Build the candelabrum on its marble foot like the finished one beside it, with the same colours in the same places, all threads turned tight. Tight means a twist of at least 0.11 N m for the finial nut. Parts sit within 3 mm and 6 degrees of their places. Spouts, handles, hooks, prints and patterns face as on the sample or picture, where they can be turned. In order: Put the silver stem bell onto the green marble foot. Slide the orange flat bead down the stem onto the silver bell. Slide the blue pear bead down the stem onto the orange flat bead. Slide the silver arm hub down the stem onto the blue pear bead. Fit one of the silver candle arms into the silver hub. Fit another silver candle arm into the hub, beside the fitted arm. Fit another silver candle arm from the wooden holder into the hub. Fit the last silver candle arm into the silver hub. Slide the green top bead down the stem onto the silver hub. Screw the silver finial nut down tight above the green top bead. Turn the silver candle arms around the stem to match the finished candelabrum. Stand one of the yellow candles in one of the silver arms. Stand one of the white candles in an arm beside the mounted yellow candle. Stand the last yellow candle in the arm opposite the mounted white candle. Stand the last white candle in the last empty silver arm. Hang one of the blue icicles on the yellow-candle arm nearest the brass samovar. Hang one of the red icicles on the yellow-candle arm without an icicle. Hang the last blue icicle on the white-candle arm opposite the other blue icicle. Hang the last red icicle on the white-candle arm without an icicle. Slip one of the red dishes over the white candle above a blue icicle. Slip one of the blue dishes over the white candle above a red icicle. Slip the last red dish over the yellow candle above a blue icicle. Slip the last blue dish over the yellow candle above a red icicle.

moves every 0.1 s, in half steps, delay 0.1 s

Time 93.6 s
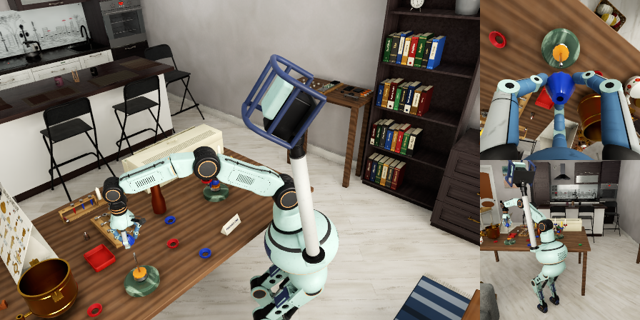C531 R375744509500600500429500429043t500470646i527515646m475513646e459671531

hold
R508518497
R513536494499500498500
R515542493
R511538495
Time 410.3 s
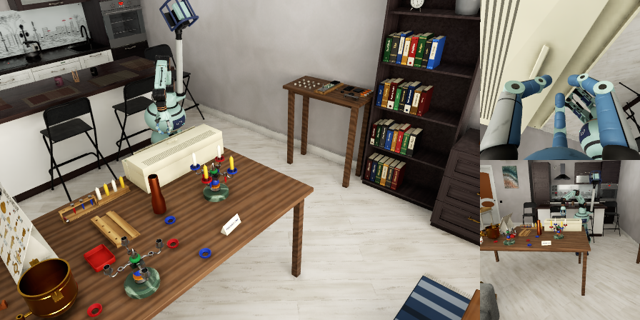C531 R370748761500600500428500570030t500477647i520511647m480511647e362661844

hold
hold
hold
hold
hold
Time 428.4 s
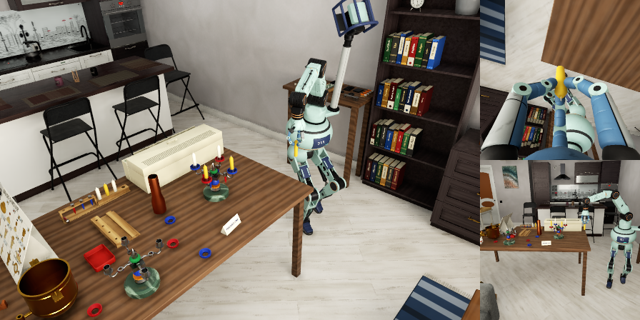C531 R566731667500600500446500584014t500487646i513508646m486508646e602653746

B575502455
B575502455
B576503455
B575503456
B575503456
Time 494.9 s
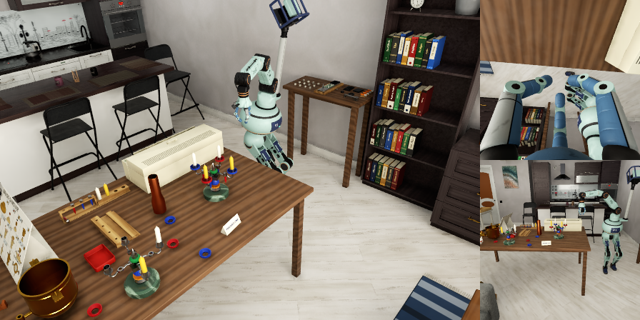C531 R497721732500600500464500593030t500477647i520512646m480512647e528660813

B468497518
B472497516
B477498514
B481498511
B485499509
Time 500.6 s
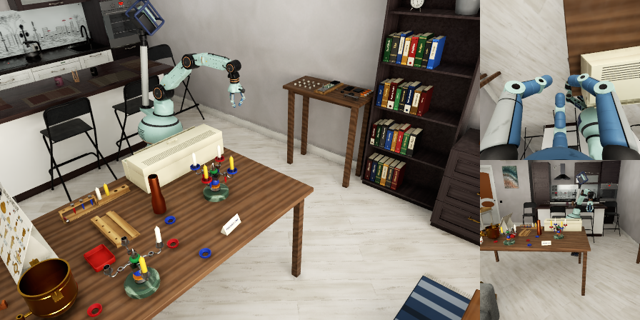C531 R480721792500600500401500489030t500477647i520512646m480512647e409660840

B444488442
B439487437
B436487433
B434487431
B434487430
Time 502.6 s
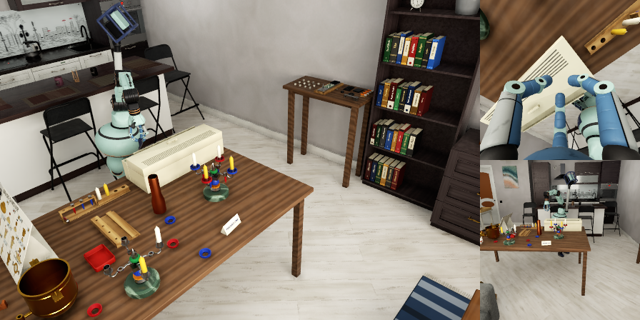C531 R349722690500600500411500545030t500477647i520512646m480512647e316660770

R427566471500514500500
R420570468500516500500
R421570470500516500500
R421570470498516501500
R418572469498516501500
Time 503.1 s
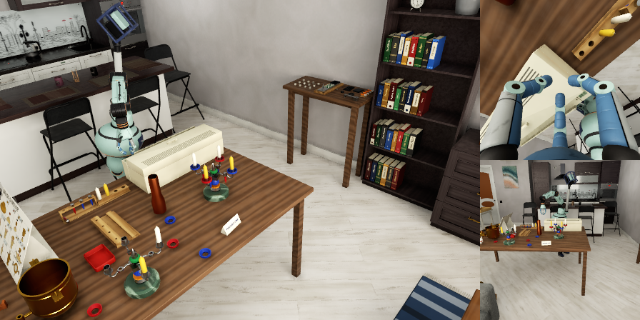C531 R328741681500600500418500558030t500477647i520512646m480512647e307663763

R418572469500516500500
R420570468500516500500
R420570468498514501500
R421570470498514501500
R425568472500516500500
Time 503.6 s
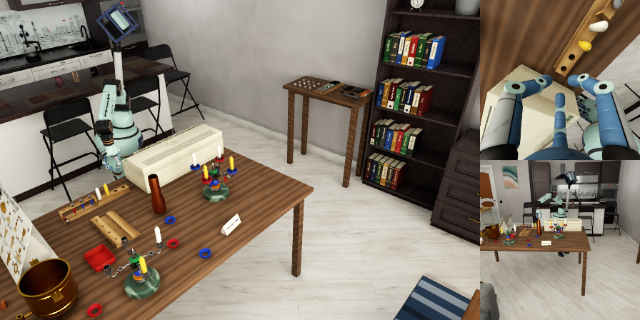C531 R308759673500600500427500568030t500477647i520512646m480512647e300670755

R431562473500514500500
R447548480498510501500
R465532487498508501500
R484514494
hold
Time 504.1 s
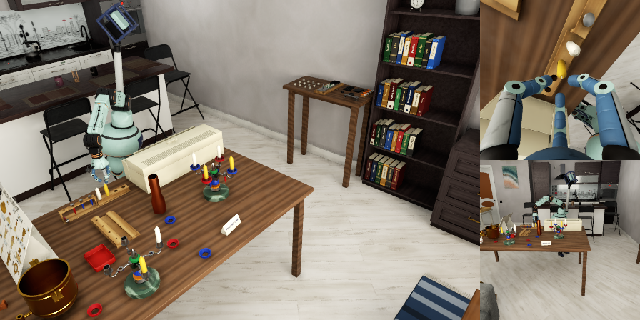C531 R292773667500600500435500576030t500477647i520512646m480512647e292680748

hold
hold
R500500500
R499502498
R501512497
R502526496
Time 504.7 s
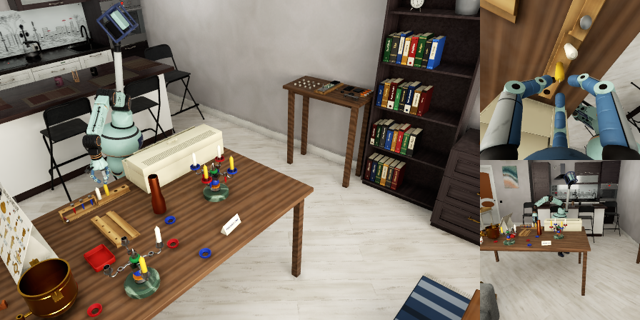C531 R292774666500600500435500576030t500477647i520512646m480512647e292681748

R503538498
R502544499
R500534500
R500524500
R500512500
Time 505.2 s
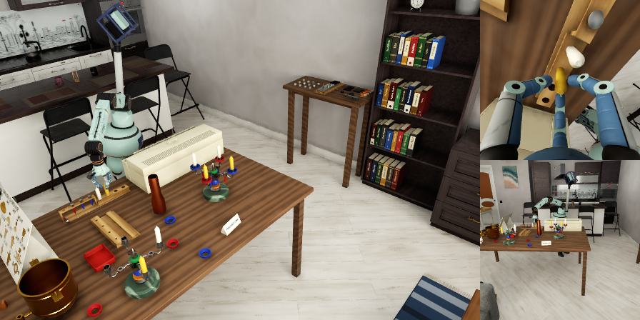C531 R292783666500600500435500576030t500477647i520512646m480512647e292686745

hold
R500500500
Rt500505500i497498501m505497500
hold
Rt500506500i496498500m505497500
Rt500505500i495497500m505497500
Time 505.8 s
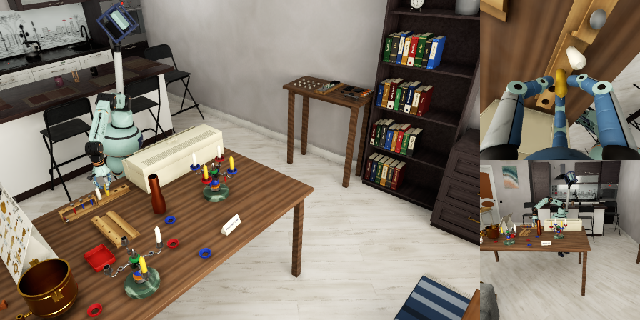C531 R292784666500600500435500576022t500482647i518510647m484510647e292686745

Rt500505500i495497500m505497500
Rt500506500i498499500m503498500
Rt500505497i494496496m506496496
Rt500509494i487493492m513492492
Rt500512492i482489489m518489488
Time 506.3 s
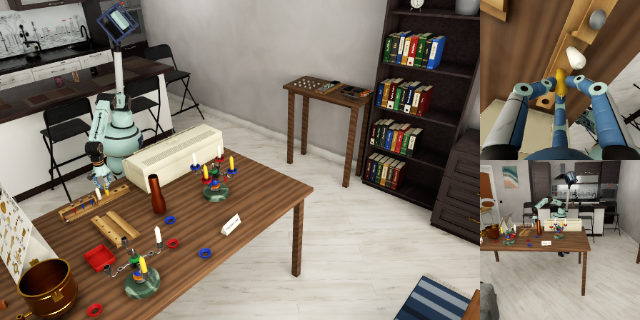C531 R292784666500600500435500576016t500486648i516509648m487508648e292686745

Ri483491490m517491489
Rt500512494m516491490
hold
hold
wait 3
R502500499
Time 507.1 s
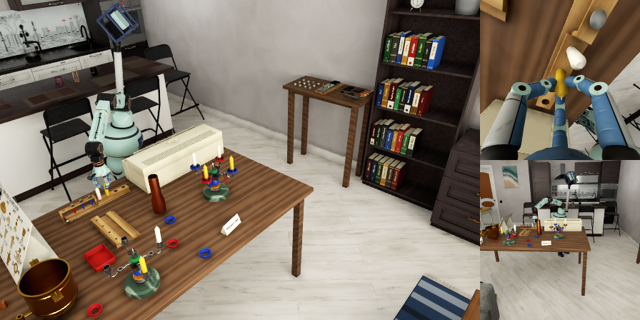C531 R292785666500600500435500576014t500486646i515508646m488507646e292686745

hold
hold
hold
R500482500
R500464500
R501450502
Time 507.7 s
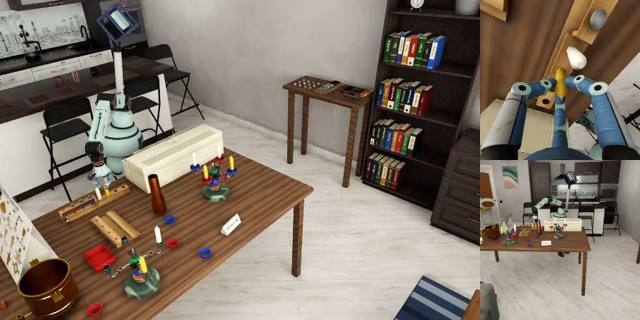C531 R292783666500600500435500576014t500486646i515508646m488507646e292686745

R503440505
R510426515500498500500
R518414529500494500500
R526408540500492500500
R529410545500492500500
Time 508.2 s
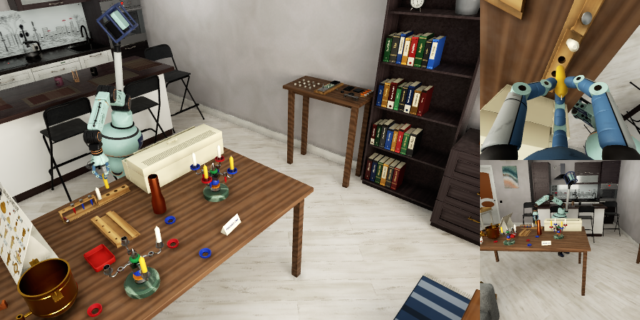C531 R294765669500600499434500575014t500486646i515508646m488507646e293674751

R530412547503492501500
R531412549503492501500
R531410549502490499500m516492491
R530410547500490500500
R530412547501492502500
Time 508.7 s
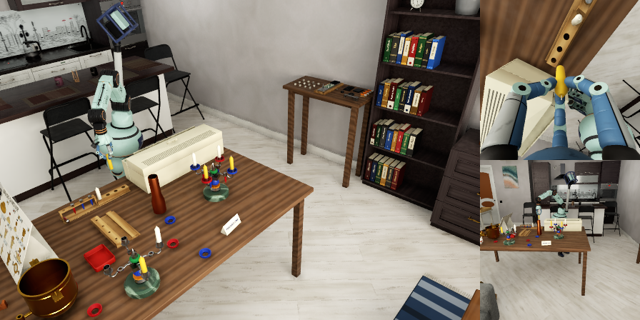C531 R302741682500600499428501569014t500486646i515508646m488507646e297656766

R530412547503492501500
R529418545502492499500
R526424540502492499500
R519444530
R515462519500498500500
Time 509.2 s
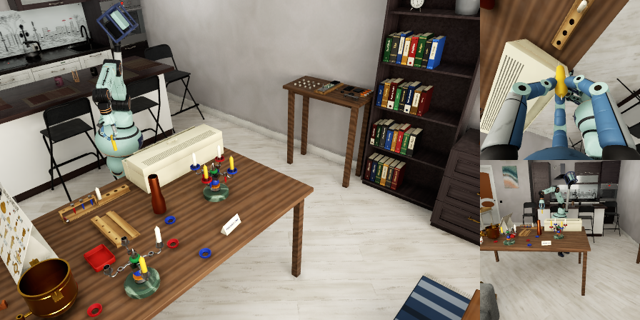C531 R310718695500600500423500564014t500486646i515508646m488507646e300645780

R508482509500498500500
hold
hold
hold
B501500501
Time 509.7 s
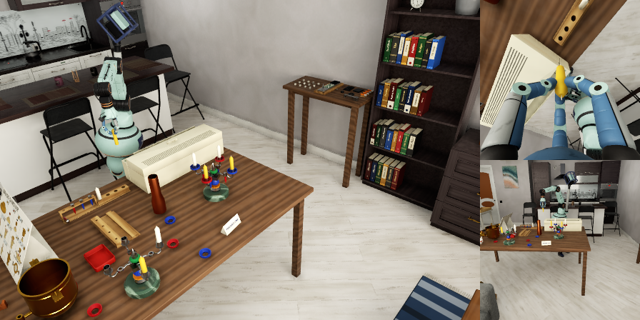C531 R312713698500600500422500562014t500486646i515508646m488507646e300644783

B506503503
R500500500 B514507507
B523512513
B532517518
B541521522
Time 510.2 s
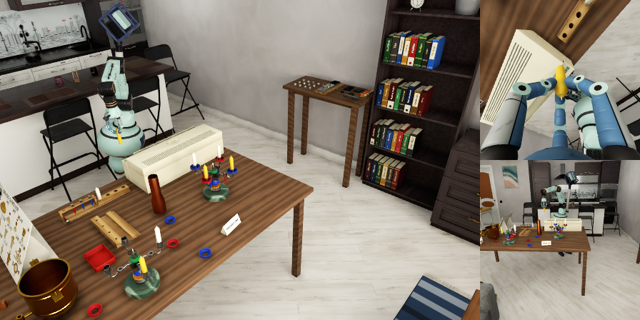C531 R319713701500600500421500561014t500486646i515508646m488507646e307644787

B548525526
B553527529
B556529531
B559531533
B559532534
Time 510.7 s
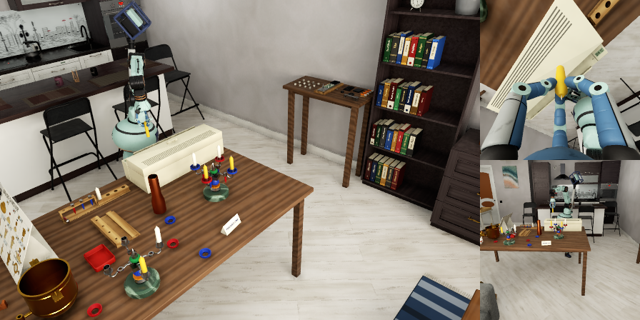C531 R357713721500600500415500553014t500486646i515508646m488507646e336644805

B557531532
B555529531
B552527529
B545524526
B538520521
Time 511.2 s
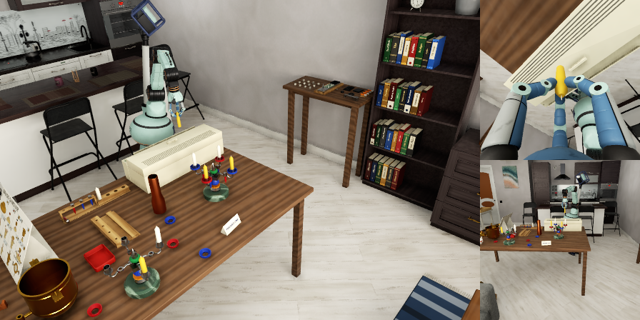C531 R399713750500600500409500542014t500486646i515508646m488507646e367644830

B530515517
B521510512
B512506507
B506503499
B510502489
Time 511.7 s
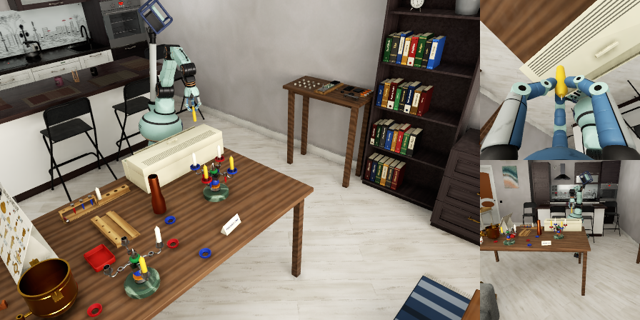C531 R418713766500600500407500537014t500486646i515508646m488507646e381644844

B523505477
B537508465
B549510455
Rt500511495i482492490m517493491 B556511448
B560511444
